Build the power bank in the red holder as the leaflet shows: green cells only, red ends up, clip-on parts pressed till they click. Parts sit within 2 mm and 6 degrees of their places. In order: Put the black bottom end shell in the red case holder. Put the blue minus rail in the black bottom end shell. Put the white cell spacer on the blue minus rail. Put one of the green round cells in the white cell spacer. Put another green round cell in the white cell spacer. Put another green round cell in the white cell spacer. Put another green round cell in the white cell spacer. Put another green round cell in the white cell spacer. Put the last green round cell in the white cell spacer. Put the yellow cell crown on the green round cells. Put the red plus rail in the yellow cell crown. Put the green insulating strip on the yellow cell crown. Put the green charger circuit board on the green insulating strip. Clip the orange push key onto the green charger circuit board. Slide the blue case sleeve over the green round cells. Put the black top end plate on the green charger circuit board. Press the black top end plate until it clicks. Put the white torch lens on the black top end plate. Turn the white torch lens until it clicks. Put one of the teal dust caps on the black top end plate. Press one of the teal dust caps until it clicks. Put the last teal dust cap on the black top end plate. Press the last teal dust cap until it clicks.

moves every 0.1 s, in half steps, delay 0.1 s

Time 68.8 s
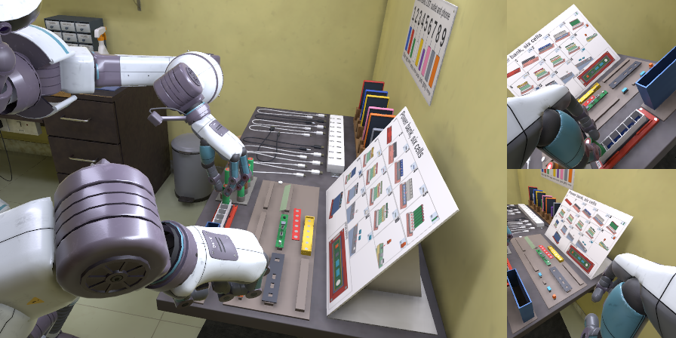C530 R489606343489595528594500535011t524536633i526580635m509554592e367590294 L486630445504600501408503539007t522456653i531430654m506427654e460597569

hold
hold
hold
L500502500t502492498i499505499m500504499
Lt501497499i500502499m500501499
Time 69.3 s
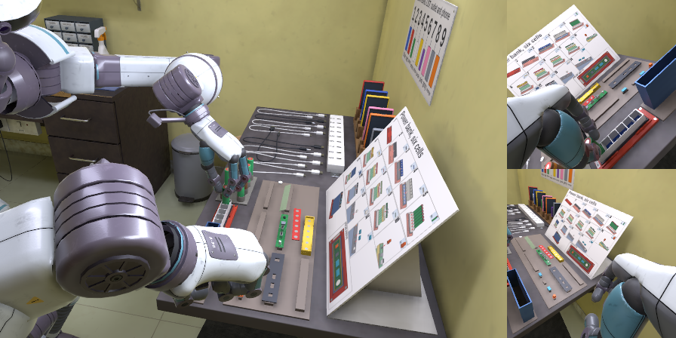C530 R489606343489595528594500535011t524536633i526580635m509554592e367590294 L485630445504600500408504539007t522456653i531430654m506427654e460597569

Lt500501500i500499500m500499500
hold
Lt500501500i500499500m500499500
Li500499500m500499500
Lt500503500i500497500m500497500
Lt500505500i500493500m500495500
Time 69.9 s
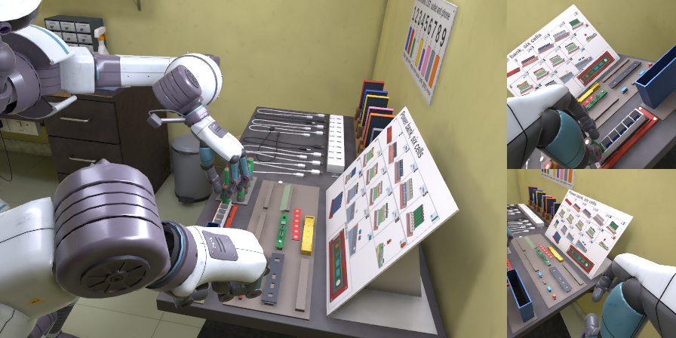C530 R489606343489595528594500535011t524536633i526580635m509554592e367590294 L485631445504600500408504539011t522458653i531428654m505425654e460597569

hold
Li499496500m500499500
hold
hold
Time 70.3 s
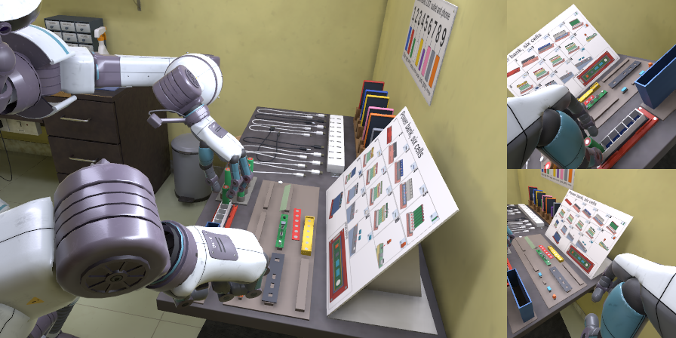C530 R489606343489595528594500535011t524536633i526580635m509554592e367590294 L485631445504600500408504539021t522463653i530421654m505421654e460597569

L502478503t500502500i500499500m501499500
L509460513e498474511
L526468541498500501500e480478538
L542490564m500499500e464494564
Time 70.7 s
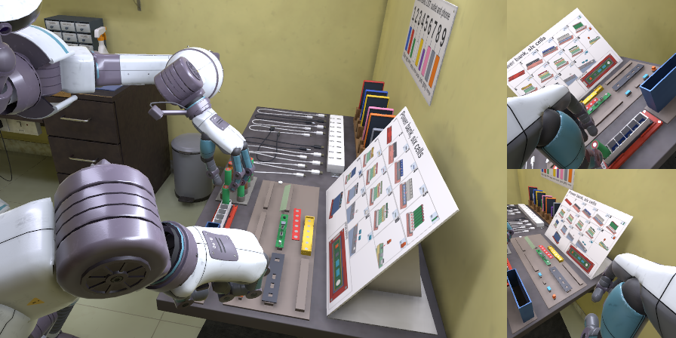C530 R489606343489595528594500535011t524536633i526580635m509554592e367590294 L487626447505600500408504539023t521464653i530421654m506420654e460595570

L542502564e463500560
L530504547498500501500
L516502523
hold
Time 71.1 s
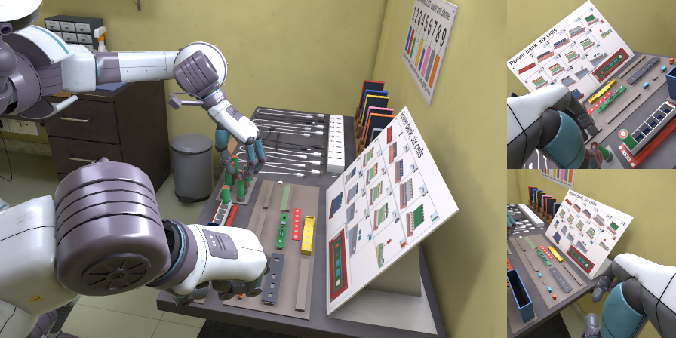C530 R489606343489595528594500535011t524536633i526580635m509554592e367591294 L494626458503600499408503539024t521464653i530420654m506420654e453594581

hold
hold
L500514500
L502526499
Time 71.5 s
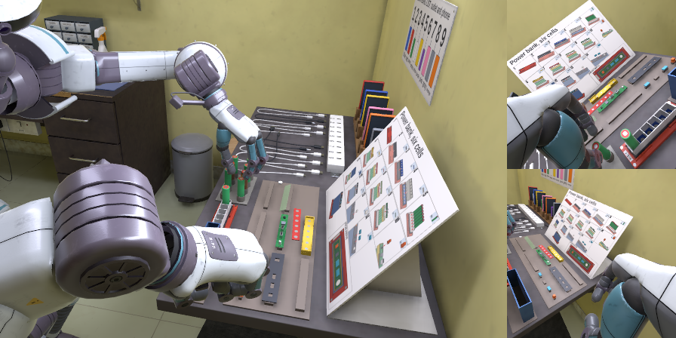C530 R489606343489595528594500535011t524536633i526580635m509554592e367591294 L494626458504600499408504539024t521464653i530420654m506420654e453594582

L500532497
L499526498
L499516498
L500506500
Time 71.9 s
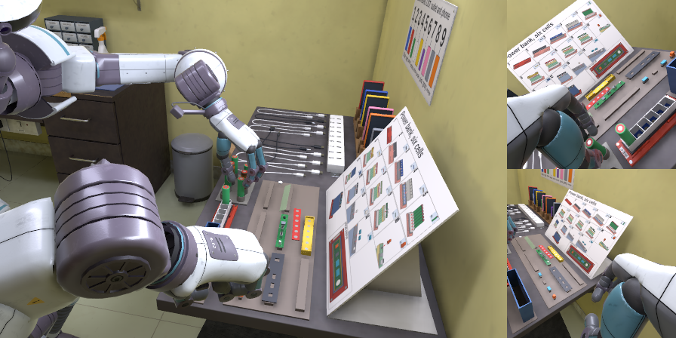C530 R489606343489595528594500535011t524536633i526580635m509554592e367591294 L494632458503600499408503539024t521464653i530420654m506420654e452597582

hold
Lt500498500m500502500
Lt500495500i500504500m500505500
hold
Lt500496500i500504500m500505500
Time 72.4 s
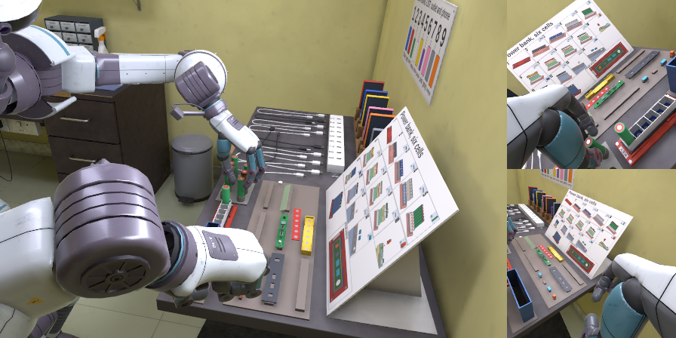C530 R489606343489595528594500535011t524536633i526580635m509554592e367591294 L494632458504600499408503539018t522461653i530422654m506423654e452598582

Lt500496500i500504500m500505500
Lt500496500i500504500m500505500
Lt500501500i500504500m500501500
Lt500498499i500501499m500501499
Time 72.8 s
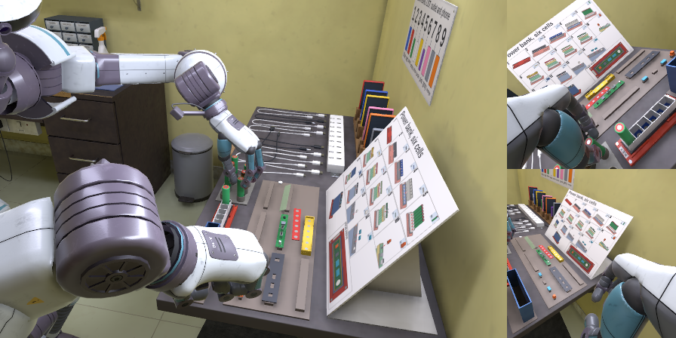C530 R489606343489595528594500535011t524536633i526580635m509554592e367591294 L494632458504600499408504539011t522458654i530427655m506428655e452598582

Lt500493498i500502499m500502499
Lt501488496i500504498m500503498
Li500506498m500504498
hold
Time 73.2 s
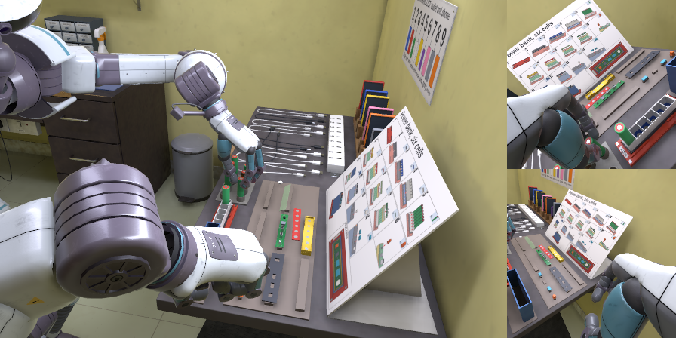C530 R489606343489595528594500535011t524536633i526580635m509554592e367591294 L494632458504600499408503539008t522456652i530427654m506427654e452598582

hold
L500480500t500491498
L500458500t500495499i499503499m500503499e504476499
L499434498t500494499i499504499e508464494
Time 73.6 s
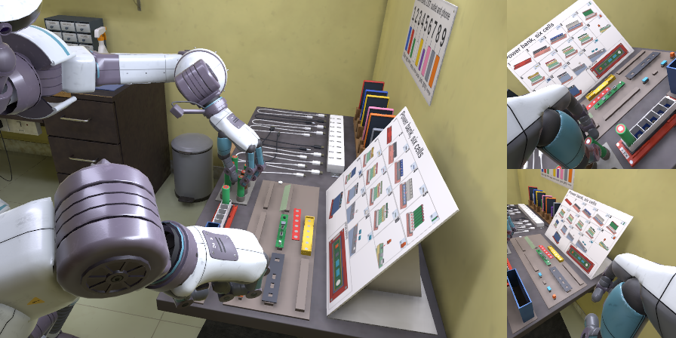C530 R489606343489595528594501535011t524536633i526580635m509554592e367591294 L494629458504600499408504539008t522456652i530428654m506428654e452597582

L495424493500502500500i500503499e512462486
L486426473500506500500t500493498i500504499e521464471
L475436449502510499500e531466454
L464446430502514499500e539470437
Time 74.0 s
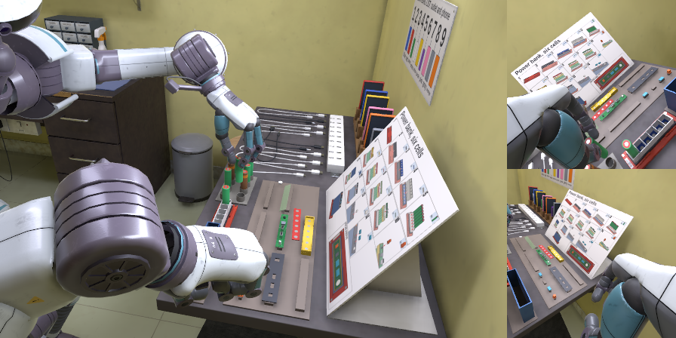C530 R489606343489595528594500535011t524536633i526580635m509554592e367591294 L492615455504600499409504542008t522456653i530427654m505427654e455590580

L457462425503516500500e538474432
L465496439503514500500
L477530460500510500500
L490558485500504500500m501504499
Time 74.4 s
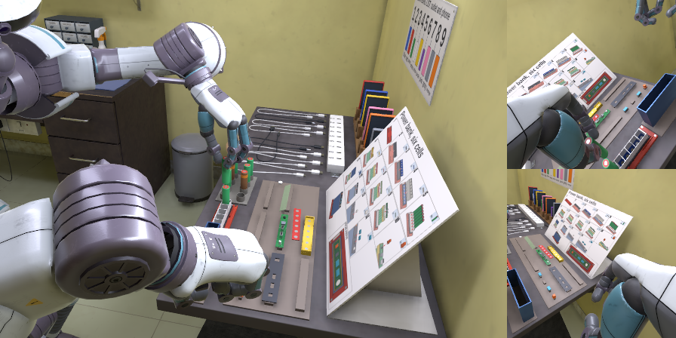C530 R489606342489595528594500535011t524536633i526580635m509554592e367590294 L485610441504600501414503551008t522456653i530427654m505427654e462585567

L498564501
L501556504
L500542503m500504498
L498522501
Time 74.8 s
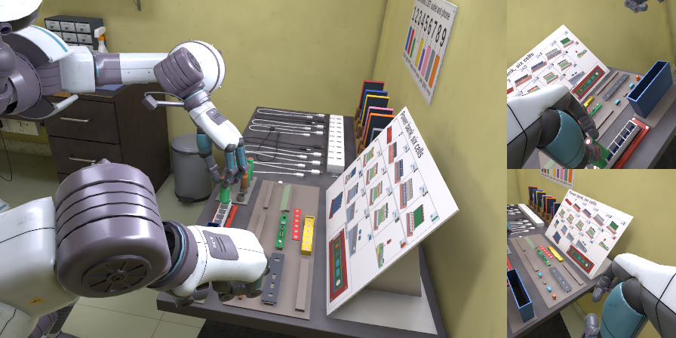C530 R489606343489595528594501535011t524536633i526580635m509554592e367591294 L484622440504600501414503552009t522456653i530427654m506428655e462592567

hold
hold
Lt500492497i500505498
hold
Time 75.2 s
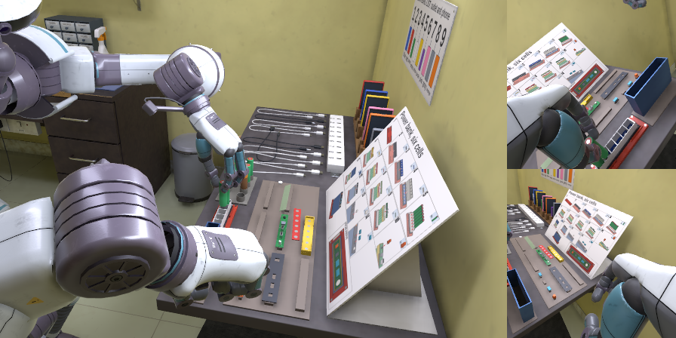C530 R489606343489595528594500535011t524536633i526580635m509554592e367590294 L484624440504600500415503552008t522456653i530428654m506428654e462594567

L503500500498500501500
L503502500496500501500t500491498
L501504502496500501500e495500511
L501502502
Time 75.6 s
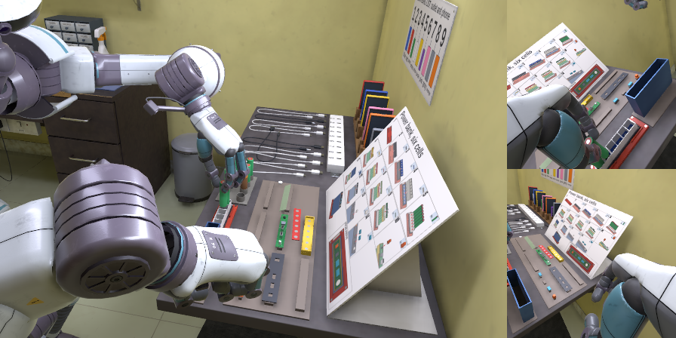C530 R489606343489595528594500535011t524536633i526580635m509554592e367590294 L484624440504600499414504552008t522456653i530428654m506428654e461594568

L503500500498500501500
hold
hold
hold
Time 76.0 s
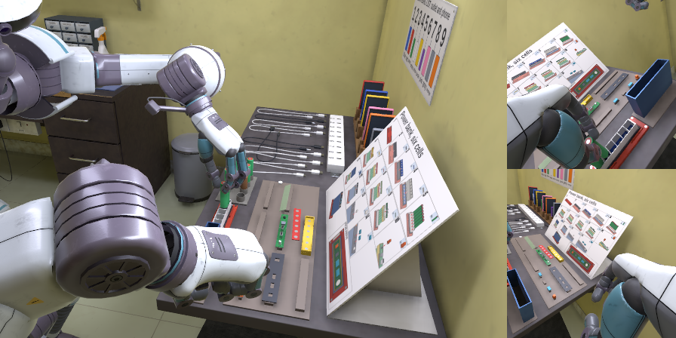C530 R489606343489595528594500535011t524536633i526580635m509554592e367591294 L485624440503600498414504552008t522456653i530428654m506428654e461594569

L498500501
L498502501
L500506503
L501508502
hold
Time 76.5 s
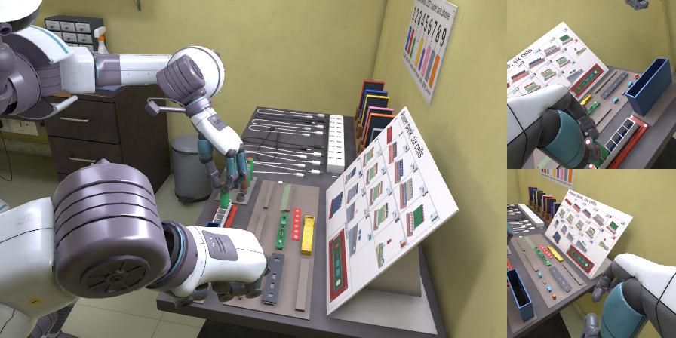C530 R489606343489595528594500535011t524536633i526580635m509554592e367591294 L485625441503600498414504552008t522456653i530428654m506428654e460595569

hold
L499500498
hold
hold
hold
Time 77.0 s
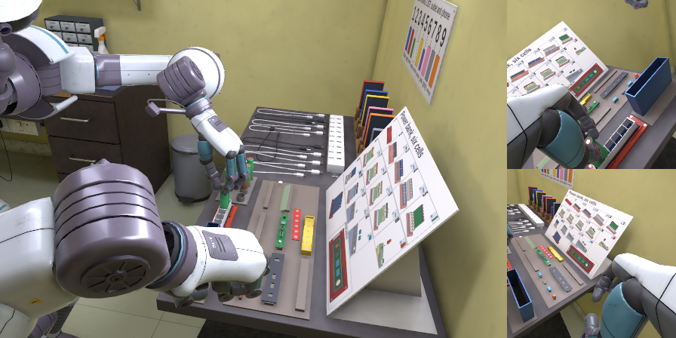C530 R489606343489595528594500535011t524536633i526580635m509554592e367591294 L485626441503600498414504552008t522456653i530428654m506428654e460595569

L500510500
L500520500
L502524499503500500500
L502522499
L499514498
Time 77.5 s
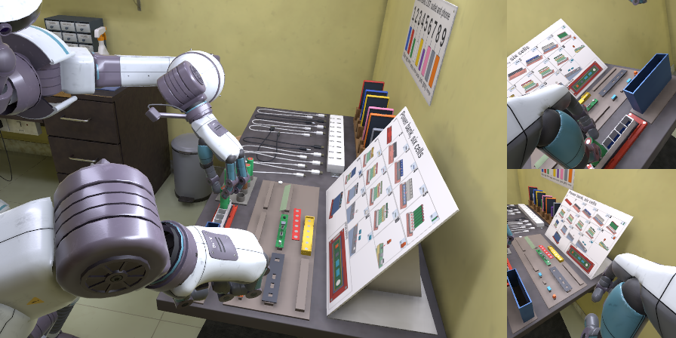C530 R489606343489595528594500535011t524536633i526580635m509554592e367591294 L485629441503600498414504552008t522456653i530428654m506428654e460597569

hold
Lt499491497m501505498
hold
Lt499493498i499504499m500504499
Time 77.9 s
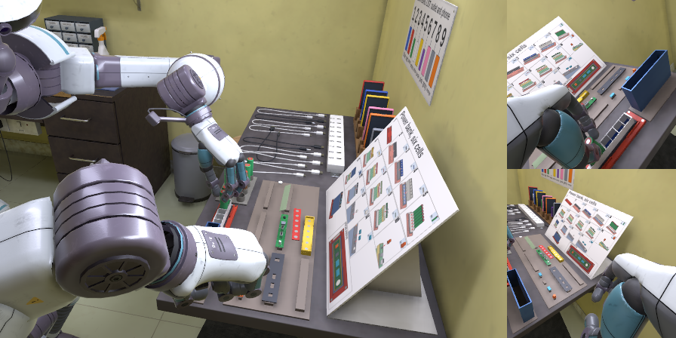C530 R489606343489595528594500535011t524536633i526580635m509554592e367591294 L484630440503600499414503552008t522456653i530428654m506428654e460598569

Lt500498500i500501500m500501500
Lt500501500i500499500m499500500
Lm500499500
Lt500501500i500499500
Lt500501500i500499500m500499500
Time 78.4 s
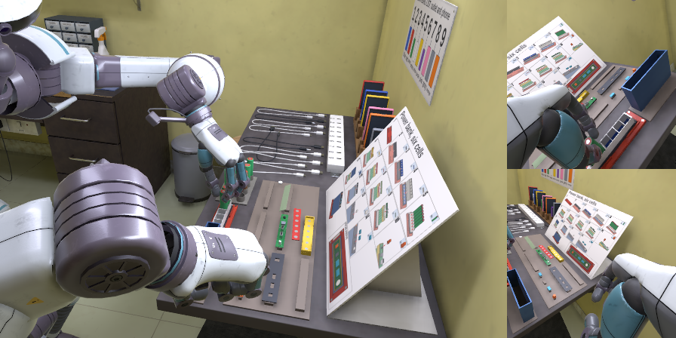C530 R489606343489595528594500535011t524536633i526580635m509554592e367591294 L484631440503600499414503552011t522458653i530427654m505427655e460598569

Lt500503500i500497500m500497500
Lt500504500i500496500m500496500
Lt500503500m500496500
hold
Lt500501500
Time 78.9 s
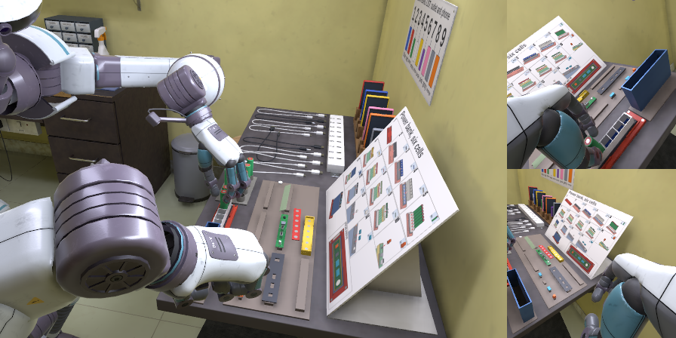C530 R489606343489595528594500535011t524536633i526580635m509554592e367591294 L484631440503600499414503552019t522462653i530423654m505422655e460598569

hold
hold
L501478502i500499501
L502458506t500502501i500498501m500498500
L502456528500490500500t500502500e494470516
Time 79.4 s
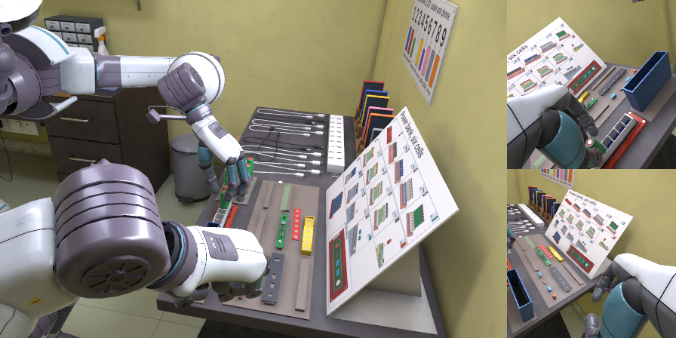C530 R489606343489595528594501535011t524536633i526580635m509554592e367591294 L485628441503600499414503552021t521462653i530421655m505421655e460597569

L502468555500480500500e482474537
L503482581500472500500e470484555
L503496595500468500500e461492563
L505504594500466500500e459496563
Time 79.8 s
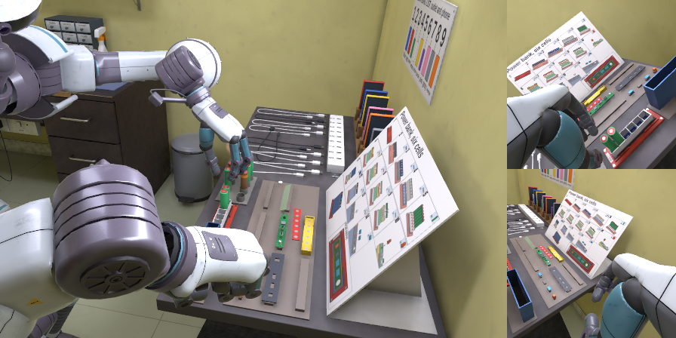C530 R489606343489595528594500535011t524536633i526580635m509554592e367591294 L485622454504600499407504538024t521464653i530420655m505420655e457592576

L504506583500468500500e462496553
L503514557503480500500
L502522530503490500500
L501518509
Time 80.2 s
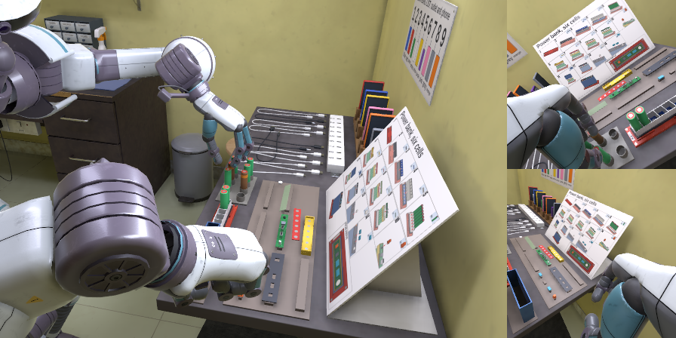C530 R489606343489595528594500535011t524536633i526580635m509554592e367590294 L486624469504600499402504520024t521464653i530420655m505420655e449592588

hold
hold
hold
L498514501
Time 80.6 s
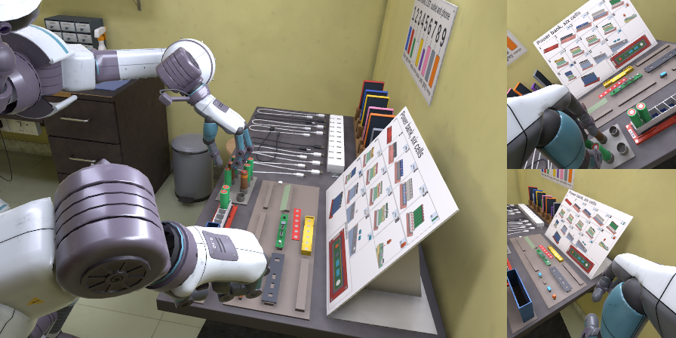C530 R489606343489595528594500535011t524536633i526580635m509554592e367590294 L486626469504600500402504519024t521464653i530420655m505420655e448593588

L500526500
L500532500
L500526500
L500516500
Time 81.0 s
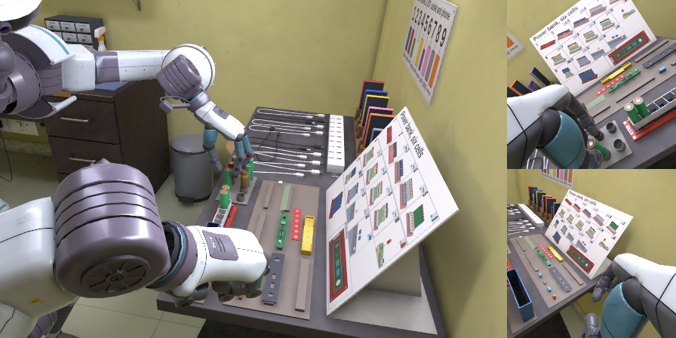C530 R489606343489595528594500535011t524536633i526580635m509554592e367590294 L486631469504600500402504519024t521464653i530420655m505420655e448595589

hold
hold
L500500500t500498500i500503500m500502500
Lt500495500i500506500m500506500
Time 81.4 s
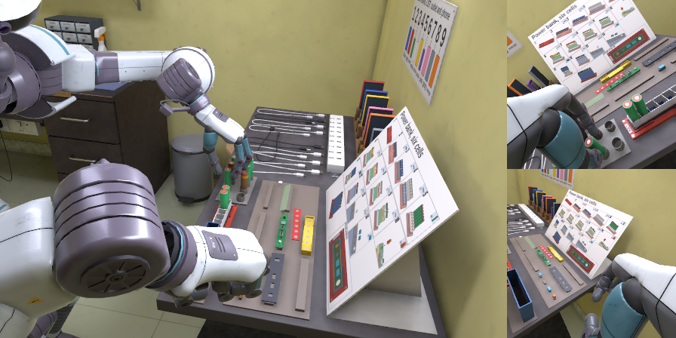C530 R489606343489595528594500535011t524536633i526580635m509554592e367590294 L486632469504600500402504519024t521464653i530420655m505420655e447596589

Li500506499
Lt500496500i500507499m500506499
Lt500496500i500506500m500506500
Lt500496500m500505500
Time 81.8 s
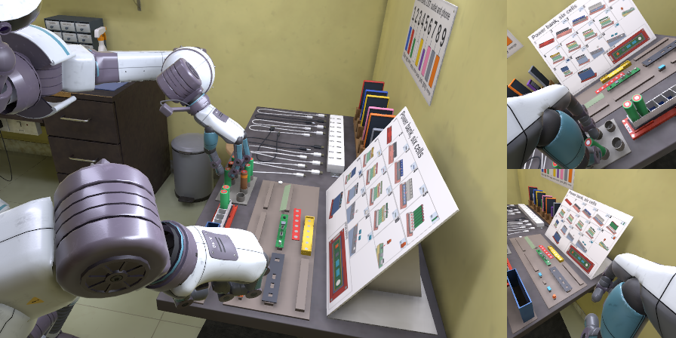C530 R489606343489595528594500535011t524536633i526580635m509554592e367590294 L486632469504600500402504519011t522459653i530428654m505427654e447596589

Lt500499500i499500500m501500500
Lt500494498i499502498m501501498
Lt501490497i499505498m501502498
Lt501489496i500507497m500504498
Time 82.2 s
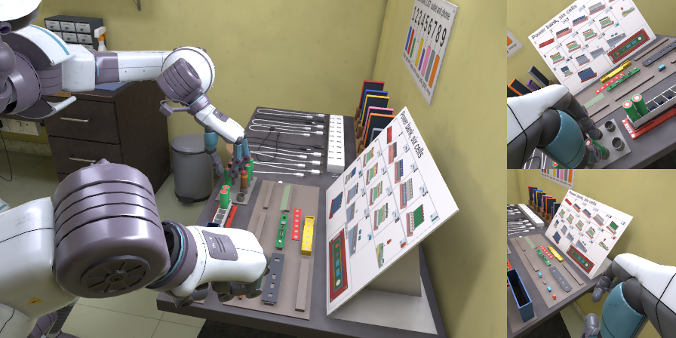C530 R489606343489595528594500535011t524536633i526580635m509554592e367590294 L486632469504600500402504519009t522458653i530429654m506428654e447596589

Li500508497m500505498
Lt501490497
hold
Lt500492498i500505499m500504499
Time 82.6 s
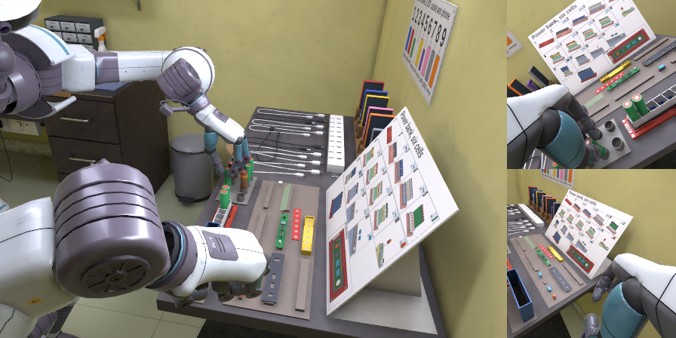C530 R489606343489595528594500535011t524536633i526580635m509554592e367590294 L486632469504600500402504519008t522457652i530430654m506428654e447596589

hold
L500496500
L500478500t501491498i499505498
L500456500
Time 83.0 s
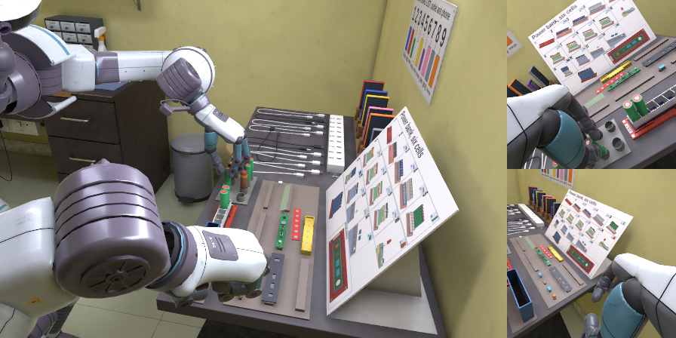C530 R489606343489595528594500535011t524536633i526580635m509554592e367590294 L486631469504600500402504519008t522457653i530431654m505428655e447596589

L499434496e511464492
L499422488500502500500e517458483
L497428461500510500500t501491497i500506498e529464465
L495446433501520502500m501505498e540476445
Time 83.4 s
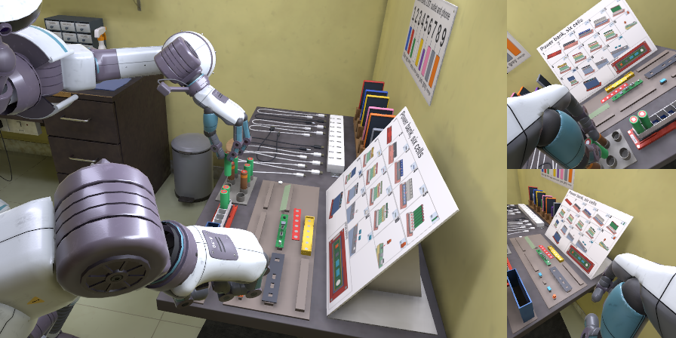C530 R489606343489595528594500535011t524536633i526580635m509554592e367591294 L486617467504600499402504521007t522457653i530430654m505428655e449590587

L493462410503526500500e549480430
L492468398500530500500e548486422
L491472396500530500500e546490422
L491478404499528498500e538492425
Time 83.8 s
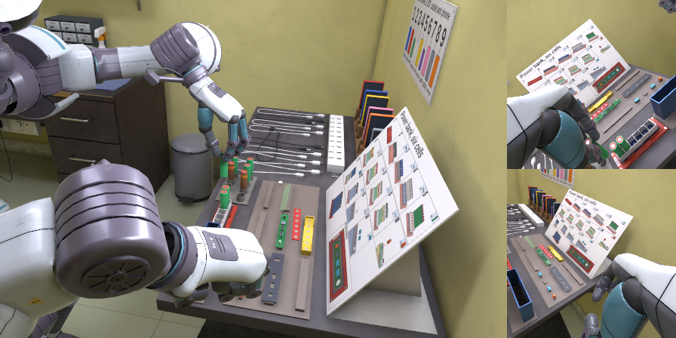C530 R489606343489595528594501535011t524536633i526580635m509554592e367591294 L484609448503600500408503539007t522457653i530431654m506428655e459585573

L493502427499522498500
L497534453498514501500
L499560481498506501500
L502568499
